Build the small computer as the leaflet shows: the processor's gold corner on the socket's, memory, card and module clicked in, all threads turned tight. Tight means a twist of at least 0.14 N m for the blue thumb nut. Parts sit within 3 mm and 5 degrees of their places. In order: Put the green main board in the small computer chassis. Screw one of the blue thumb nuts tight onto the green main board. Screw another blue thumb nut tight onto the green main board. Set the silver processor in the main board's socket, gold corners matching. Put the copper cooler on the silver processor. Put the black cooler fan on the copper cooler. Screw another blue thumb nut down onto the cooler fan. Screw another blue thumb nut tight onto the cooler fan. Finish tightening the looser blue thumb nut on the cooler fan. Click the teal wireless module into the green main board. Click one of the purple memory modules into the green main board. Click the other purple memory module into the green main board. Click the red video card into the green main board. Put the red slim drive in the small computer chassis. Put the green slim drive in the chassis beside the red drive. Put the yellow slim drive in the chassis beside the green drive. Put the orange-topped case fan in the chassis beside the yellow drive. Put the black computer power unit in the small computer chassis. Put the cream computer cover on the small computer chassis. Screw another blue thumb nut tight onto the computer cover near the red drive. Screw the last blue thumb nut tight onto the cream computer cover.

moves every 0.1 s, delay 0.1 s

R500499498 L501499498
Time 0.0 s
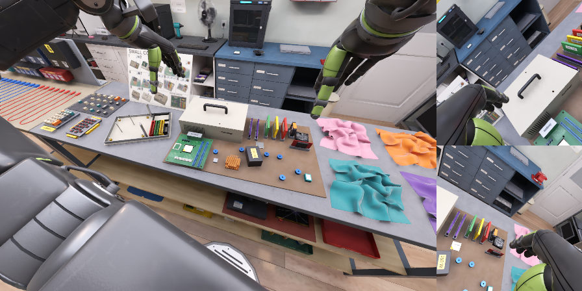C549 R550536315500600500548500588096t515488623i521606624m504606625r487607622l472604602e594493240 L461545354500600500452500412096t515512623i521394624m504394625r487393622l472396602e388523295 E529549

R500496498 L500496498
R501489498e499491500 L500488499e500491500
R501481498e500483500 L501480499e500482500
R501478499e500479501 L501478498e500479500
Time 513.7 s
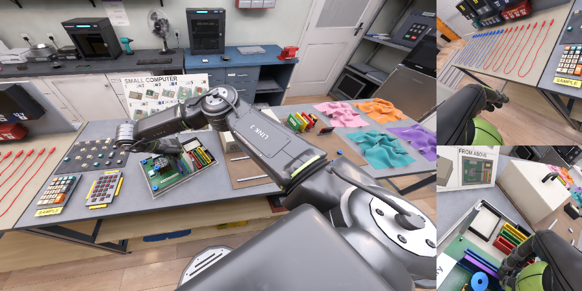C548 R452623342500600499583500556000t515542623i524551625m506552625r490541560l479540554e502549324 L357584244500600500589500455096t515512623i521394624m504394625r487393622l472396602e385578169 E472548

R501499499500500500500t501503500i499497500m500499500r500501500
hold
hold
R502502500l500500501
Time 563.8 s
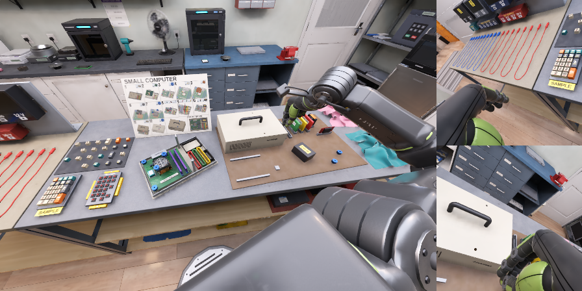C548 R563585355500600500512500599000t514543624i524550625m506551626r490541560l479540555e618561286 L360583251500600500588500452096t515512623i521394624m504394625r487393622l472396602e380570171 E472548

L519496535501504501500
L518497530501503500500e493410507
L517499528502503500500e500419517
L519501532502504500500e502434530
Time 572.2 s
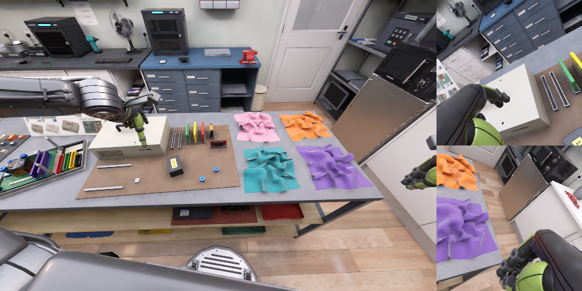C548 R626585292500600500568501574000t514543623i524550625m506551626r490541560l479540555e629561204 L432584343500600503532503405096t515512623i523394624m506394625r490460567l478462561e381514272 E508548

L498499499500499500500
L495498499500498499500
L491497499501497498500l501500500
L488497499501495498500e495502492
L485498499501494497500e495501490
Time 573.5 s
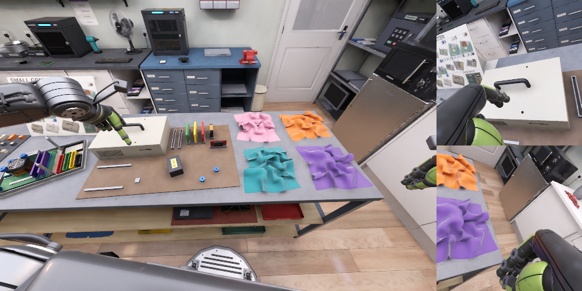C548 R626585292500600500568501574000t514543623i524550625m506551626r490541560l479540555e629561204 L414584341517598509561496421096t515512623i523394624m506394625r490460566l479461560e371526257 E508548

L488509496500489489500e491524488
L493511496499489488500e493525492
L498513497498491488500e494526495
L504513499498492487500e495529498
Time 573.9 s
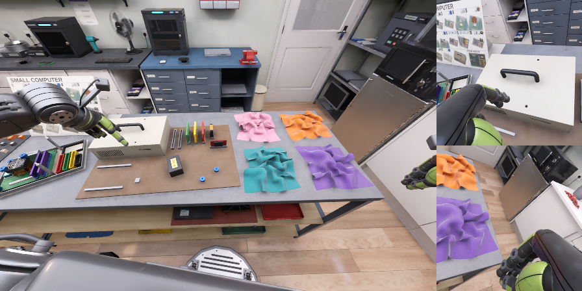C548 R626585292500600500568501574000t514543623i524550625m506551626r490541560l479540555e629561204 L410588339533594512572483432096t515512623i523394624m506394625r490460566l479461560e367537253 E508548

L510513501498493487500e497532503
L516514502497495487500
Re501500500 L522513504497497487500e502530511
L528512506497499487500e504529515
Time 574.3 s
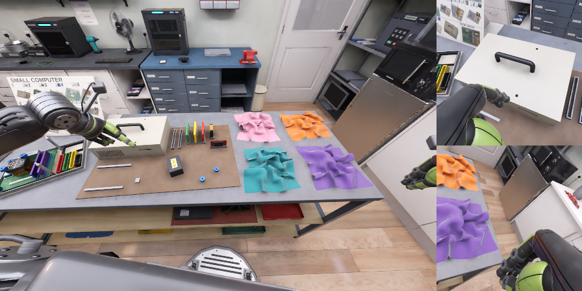C548 R626585292500600500568500574000t514543623i524550625m506551626r490541560l479540555e629561204 L416594340550586512573466440096t515512623i523394624m506394625r490460566l479461560e367550256 E508548

L534509507497500488500e507526521
L536508507496502491500e509522524
L538504507497504493500e511519526
L540503506497506496500e513514529
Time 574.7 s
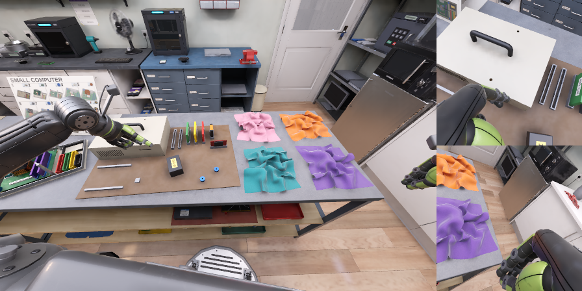C548 R626585292500600500568500574000t514543623i524550625m506551626r490541560l479540555e629561204 L431598343564577507565452441096t515512623i523394624m506394625r490460566l479461560e371561266 E508548

L539503505497507499500e514506531
L536501505498508501500e515500531
L534500504499509504500e517499531
L531499503500510506500e518495530
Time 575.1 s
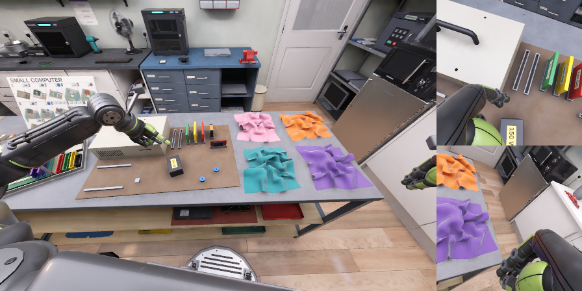C548 R626585292500600500568501574000t514543623i524550625m506551626r490541560l479540555e629561204 L448599345564577496558449436096t515512623i523394624m506394625r490460566l479461560e378562280 E508548

L528497503500510508500e518489529
L523496503501509510500e518485527
L519495503502508511500e520482526
L515494503503508512500e518480522
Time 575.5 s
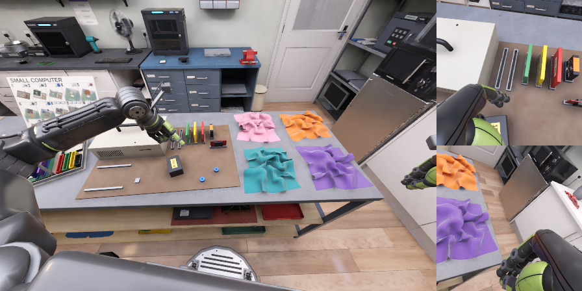C548 R626586292500600500568501574000t514543623i524550625m506551626r490541560l479540555e629561204 L460599347552584488554457428096t515512623i523394624m506394625r490460566l479461560e386556292 E508548

L512493504504507513500e518478520
Re500498500 L509492505504506513500e518476517
L505491505504505512500e517474514
L501490505504504512500e515477511
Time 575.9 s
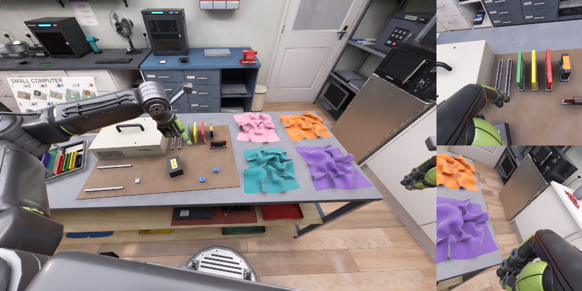C548 R626586292500600499568501574000t514543623i524550625m506551626r490541560l479540555e629561204 L464597349533594488553471420096t515512623i523394624m506394625r490460566l479461560e394546300 E508548

L499489505504503512500e514477509
L498489505504502511500e513477507
L496490506505502511500e512479505
L495489505504501510500e511482504
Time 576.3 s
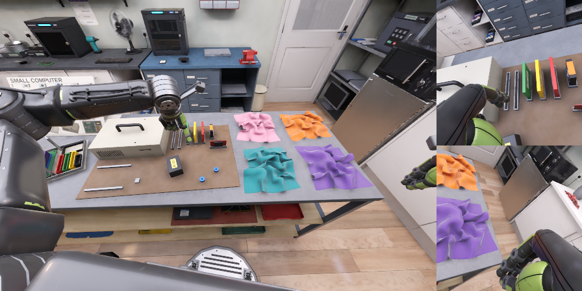C548 R626586292500600500568501574000t514543623i524550625m506551626r490541560l479540555e629561204 L463592352516599493554486417096t515512623i523394624m506394625r490460566l479461560e399536303 E508548

L495490504503501508500e509483502
L495491504503501507500e507485501
L495492503503500506500e506489501
L496494502502500504500e506491501
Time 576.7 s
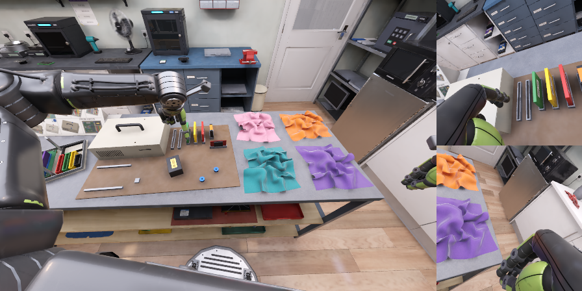C548 R626585292500600500568501574000t514543623i524550625m506551626r490541560l479540555e629561204 L461588355503600498553497416096t515512623i523394624m506394625r490460566l479461560e403529304 E508548

L497496501501500502500
L498498499501500501500
hold
L499499499
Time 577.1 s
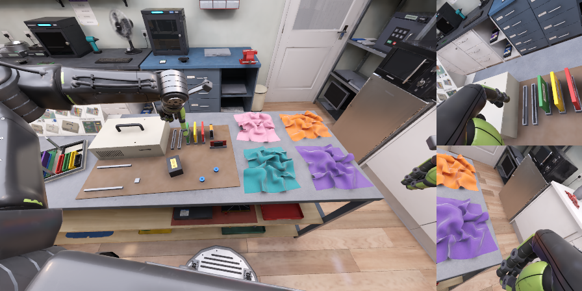C548 R626586292500600500568501574000t514543623i524550625m506551626r490541560l479540555e629561204 L460587355500600500554500416096t515512623i523394624m506394625r490460566l479461560e403528304 E508548

hold
hold
L511508505501505500500t500490501i500514501m500511500
L523519510502511500500t500488501i500515501m500512500
L531526513502515501500t500486501i501513500m500512500
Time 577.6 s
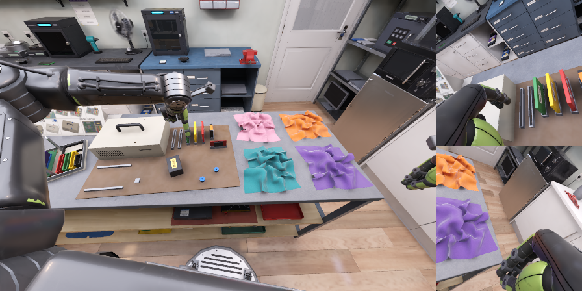C548 R626585292500600500568501574000t514543623i524550625m506551626r490541560l479540555e629561204 L466591358500600501547501412084t515504624i523407626m506403625r490460566l479461560e407530307 E508548

L536528516503516501500t500488500i501511500m500512500e524512515
L537529516504517500500t500488500i500512500m500512500e525513514
L537530516504517500500t500488500i500512500m500512500e525516513
L536530515503516500500t500489500i500512500m500512500
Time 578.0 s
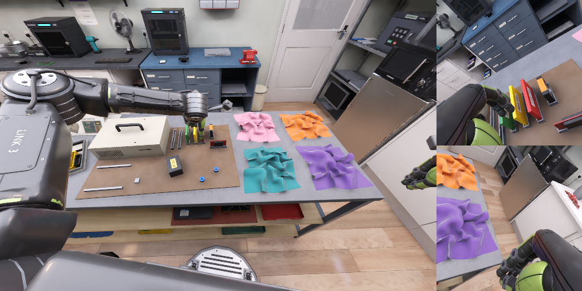C548 R626585292500600500568501574000t514543623i524550625m506551626r490541560l479540555e629561204 L482604365499600506523506403055t515489624i524421625m506417625r490460566l479461560e418536313 E508548

L533530514503515501500t500490500i500512500m500512500
L523526509503509500500t500491500i500505500m500512500
L513521503t500491500i500504500m500505500
L504511500501501499500t500497500i500502500m500504500
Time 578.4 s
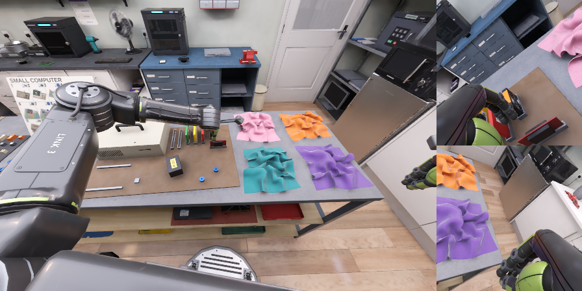C548 R625585292500600500568501574000t514543623i524550625m506551626r490541560l479540555e628561203 L493616370499600509509509401032t515477625i524431626m506431625r490460566l479461560e426544316 E508548

Lt500496500
L498499499t500496499i500503499m500504499
Lt500499500i500501500m500501500
Lt500499500
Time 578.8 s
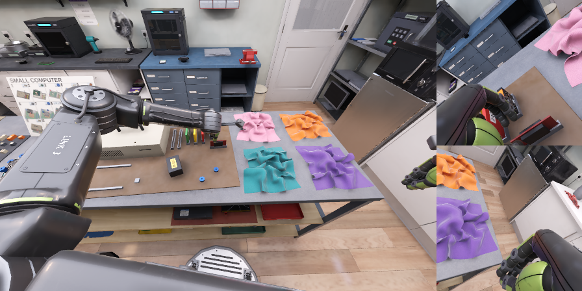C548 R625585292500600500568501574000t514543623i524550625m506551626r490541560l479540555e629561204 L493617370499600509508509401025t515473624i524434625m506434625r490460566l479461560e427545317 E508548

Lt500501500i500499500
hold
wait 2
L508508501500499500500
L516516502e524510505
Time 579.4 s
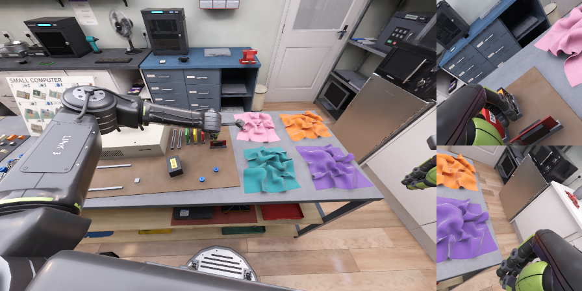C548 R625585292500600500568501574000t514543623i524550625m506551626r490541560l479540555e629561204 L495619370499600509509509401026t515474624i524433625m506433625r490460566l479461560e429546317 E508548

L512518501
L504513500
L499507499500500500500
hold
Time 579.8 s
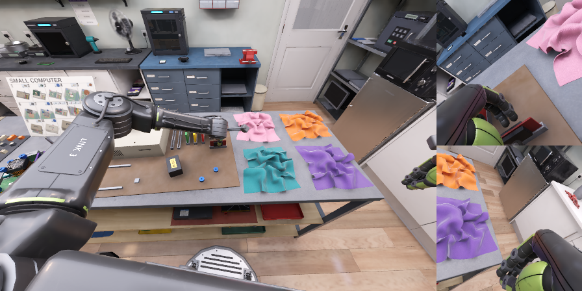C548 R625585292500600500568501574000t514543623i524550625m506551626r490541560l479540555e628560204 L498625371499600509509509401026t515474624i524433625m506433625r490460566l479461560e433549318 E508548

L498499499
hold
Lt500496500i500504500m500505500
hold
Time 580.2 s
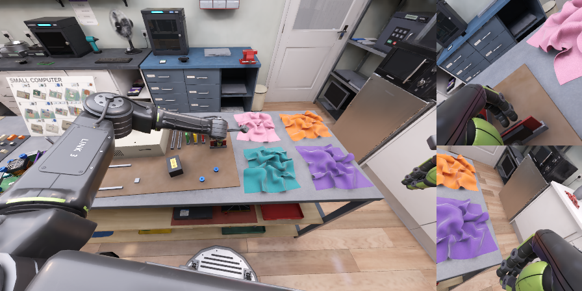C548 R625585292500600500568501574000t514543623i524550625m506551626r490541560l479540555e629561204 L498625371499600509509509401025t515473624i524434625m506434626r490460566l479461560e433549318 E508548

Lt500496500i500504500m500505500
Lt500496500i500504500m500505500
Li500504500m500505500
Lt500497500i500504500m500505499
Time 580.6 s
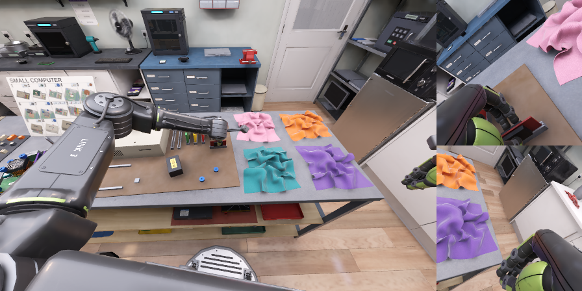C548 R625585292500600500568501574000t514543623i524550625m506551626r490541560l479540555e629561204 L498625371499600509509509401013t515468624i524439625m506441626r490460566l479461560e433549318 E508548

Lt500496500i500504500m500501499
Lt500501500i500504500
Lt500499500i500501500m500501500
Lt501490497i499504498m500506498r500500499l500500499
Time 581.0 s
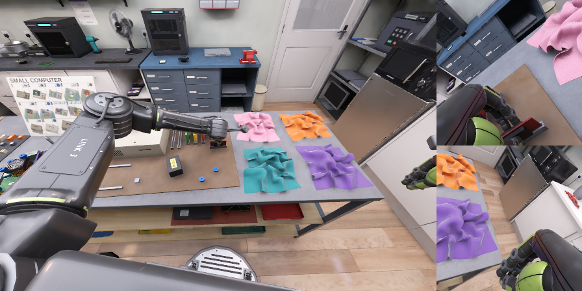C548 R625585292500600500568501574000t514543623i524550625m506551626r490541560l479540555e628561204 L498625371499600509509509401012t515469625i524442626m506441625r490460566l479461560e433549318 E508548

Lt502479493i498508497m500510496r500500497l500500497
Lt503474490i497511496m499512494
Li498511496m499512494r500500497l501500497
Li498512495r500500497l501499498
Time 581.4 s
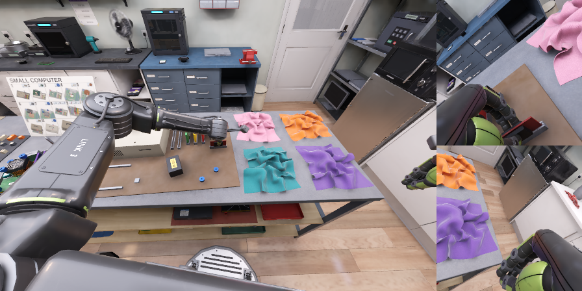C548 R625585292500600500568501574000t514543623i524550625m506551626r490541560l479540555e628561204 L498625371499600509509509401009t515466624i523442625m506442625r490460563l479461557e433549318 E508548

Ll501499498
Lr500500497l500500498
hold
Lm500513494r500499497l500500498
L499495499
L499490499
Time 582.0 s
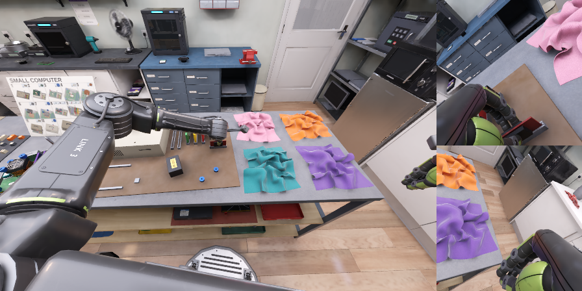C548 R625585292500600500568501574000t514543623i524550625m506551626r490541560l479540555e628561204 L498625371499600509509509401008t516466624i524443625m507443625r490460558l479460553e433549318 E508548

L499485500t502475490r500499498l500499499
L496481499
L482479497499499500500e485485497
L467478496499498500500i498511496r499499499l500499499e471482493
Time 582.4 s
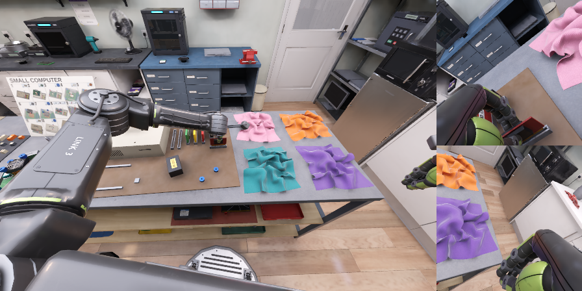C548 R625585292500600500568501574000t514543623i524550625m506551626r490541560l479540555e628560203 L497619370499600509509509401008t516466624i524443625m508443625r490459557l478459552e429544317 E508548

L456479495e461486489
L451480495500498500500e457487485
L450480495e458488482
L451480495499498500500e459489479
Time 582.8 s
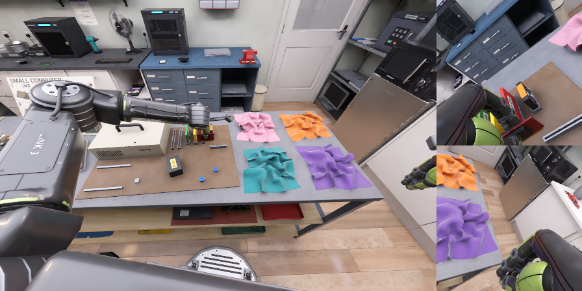C548 R625585292500600500568501574000t514543623i524550625m506551626r490541560l479540555e629561203 L477610369499600508512509401008t516466624i524443625m508443625r490458556l478458551e411539310 E508548

L451482495499498500500e461492477
L450483495499498500500e461495474
L449484494500498500500e464496472
L449485494500498500500
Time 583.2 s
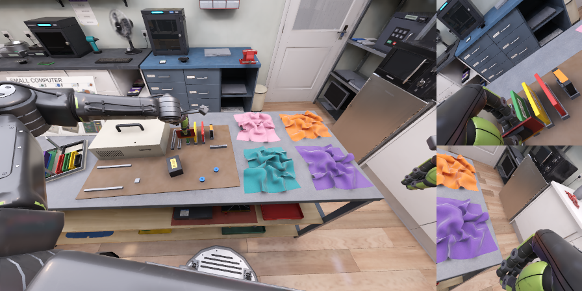C548 R626586292500600500568501574000t514543623i524550625m506551626r490541560l479540555e629561204 L456602367499600508515508401008t516466624i524443625m508443625r490458556l478458551e393536299 E508548

L449486494499498500500
L452487495499498500500
L461490496
L474492498500499500500
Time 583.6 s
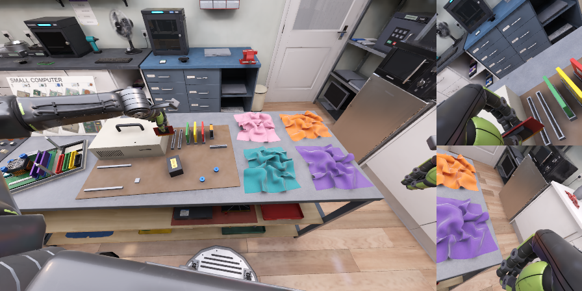C548 R626585292500600500568501574000t514543623i524550625m506551626r490541560l479540555e629561204 L434597365499600507518507402008t516466624i524443625m508443625r490458556l478458551e381538286 E508548

L486495498m497513493r500499500
hold
L500499499
hold
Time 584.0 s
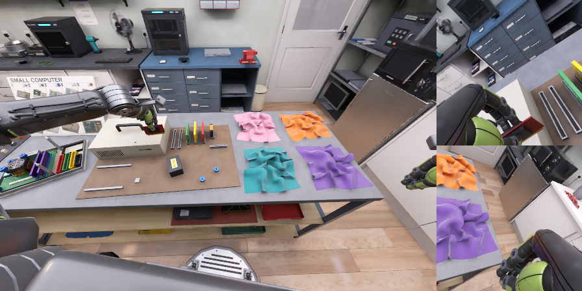C548 R626585292500600500568501574000t514543623i524550625m506551626r490541560l479540555e629560204 L429595364499600507519507402008t515466624i524442625m505443625r490457556l478458551e379538283 E508548

B500501501
B499507511
B496516528
B494525543
